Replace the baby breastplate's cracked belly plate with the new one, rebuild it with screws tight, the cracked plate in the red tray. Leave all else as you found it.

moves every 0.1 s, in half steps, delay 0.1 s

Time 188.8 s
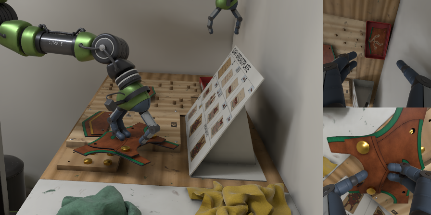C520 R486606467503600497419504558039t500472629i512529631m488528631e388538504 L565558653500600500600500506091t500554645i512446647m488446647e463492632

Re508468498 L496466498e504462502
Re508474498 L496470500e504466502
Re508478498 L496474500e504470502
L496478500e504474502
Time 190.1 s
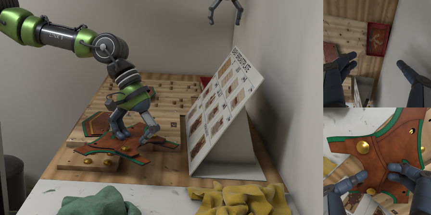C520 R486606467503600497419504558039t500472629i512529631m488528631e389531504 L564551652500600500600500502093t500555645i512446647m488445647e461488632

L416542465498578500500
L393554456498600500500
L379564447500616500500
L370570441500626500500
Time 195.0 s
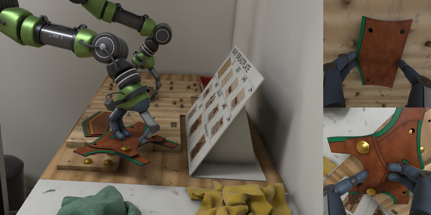C520 R486606467503600497419504558039t500472629i512529631m488528631e389531504 L483616616500600500400500507095t500557645i512445647m488444647e423522614

L498504502
L498498500
hold
Lm500501500
hold
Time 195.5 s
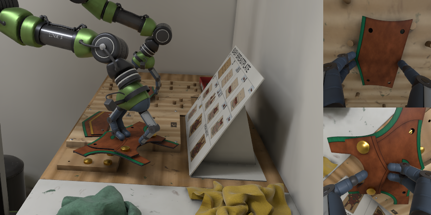C520 R486606467503600497419504558039t500472629i512529631m488528631e389531504 L483616616500600500400500507095t500557646i512444647m488444646e423522614

Lt500500501
hold
Lt500494500i500505500m500505500
L498502502t500496500
Lt500496500m500505500
Lt500495500i500505500m500505500
Lt500497500i500502500m500503500
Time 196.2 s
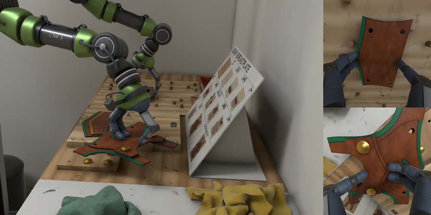C520 R486606467503600497419504558039t500472629i512529631m488528631e389531504 L483616616500600500400500507087t500553645i512448646m488449646e423522614

Lt500491500i500507500m500507500
Lt500486500i500511501m500511501
Lt500484499i500512500m500512500
Lm500514500
L498492500t500484500
L502476500500500498500
L520456501499502488500
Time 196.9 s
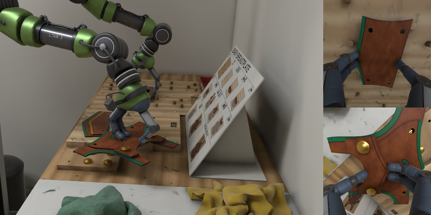C520 R486606467503600497419504558039t500472629i512529631m488528631e389531504 L484615616500600500400500507084t500551645i512450647m488449646e422523614

L540442496499508478500
L536442468501538476500
L518450431503572480500
L484466395506606494500
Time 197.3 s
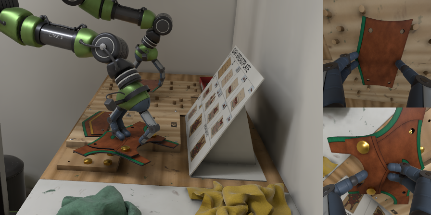C520 R486606467503600497419504558039t500472629i512529631m488528631e389531504 L489605609513599498406512532084t500551645i512450647m488449646e416525612

L457478376508624506500
L434484372511630515500
L425488374513630519500
L433490376511630515500
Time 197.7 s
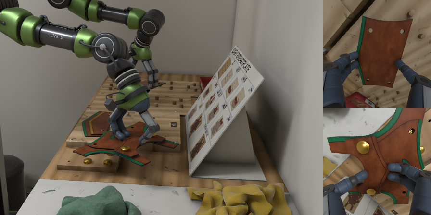C520 R486606467503600497419504558039t500472629i512529631m488528631e389531504 L481603590505600498444504583084t500551645i512450647m488449646e408527605

L449494375507632510500
L462496372502636504500
L466500372500636500500
L468498370498638500500
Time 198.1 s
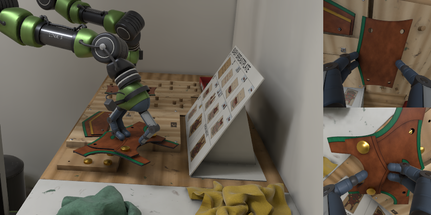C520 R486606467503600497419504558039t500472629i512529631m488528631e389531504 L473602569500600500518500598084t500551645i512450647m488449646e401529601

L468500370498636500500
L468498370498638500500
L468498372498636500500
L471498377498628500500
